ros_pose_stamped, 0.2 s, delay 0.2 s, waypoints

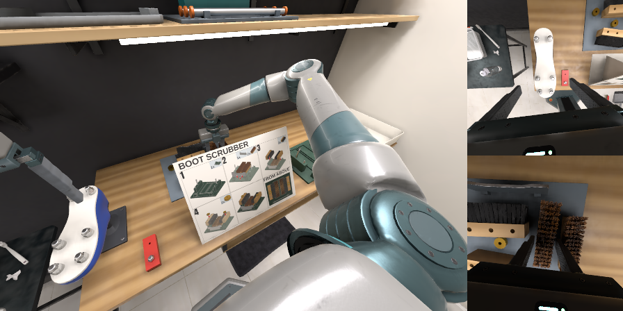R 647 -299 35, 0 0 -100, -21 -98 0, 56. L 469 201 289, 0 0 -100, 0 -100 0, 128. Base. Camera 124 -47 590, 59 -41 -69, -57 -83 0
right_pose: {position: {x: 0.6470, y: -0.2985, z: 0.0347}, orientation: {x: -0.994, y: 0.105, z: 0.001, w: 0.001}}
right_gripper: {position: 0.0560}
left_pose: {position: {x: 0.4691, y: 0.2013, z: 0.2893}, orientation: {x: -1.000, y: 0.000, z: 0.001, w: 0.000}}
left_gripper: {position: 0.1280}
base: {forward: 0.0000, left: 0.0000, turn_left: 0.000}

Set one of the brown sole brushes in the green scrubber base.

right_pose: {position: {x: 0.6468, y: -0.2985, z: 0.0341}, orientation: {x: -0.995, y: 0.098, z: -0.003, w: 0.002}}
right_gripper: {position: 0.0160}
left_pose: {position: {x: 0.4692, y: 0.2016, z: 0.2892}, orientation: {x: -1.000, y: 0.000, z: 0.000, w: 0.000}}
base: {forward: -0.0002, left: 0.0005, turn_left: 0.000}
